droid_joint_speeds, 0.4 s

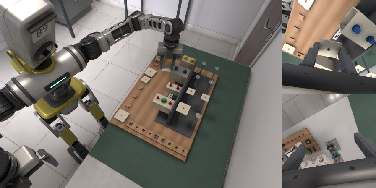R joints 150 37 -125 81 -47 104 -145, 420 -240 370, 0 0 -100, 0 100 0, 110. L joints 105 86 -80 101 103 -106 -38, 363 433 217, 9 -16 -98, 83 56 -1, 44. Torso joints 387. Base. Camera 671 -102 877, -37 41 -83, 74 67 0

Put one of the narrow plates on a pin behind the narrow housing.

[0.00, 0.00, 0.00, -0.01, 0.00, 0.01, -0.01, 0.00, 0.02, -0.30, -0.09, -1.07, -0.48, 0.11, 0.65, 0.66, -0.003, 0.000, 0.000, 0.000]
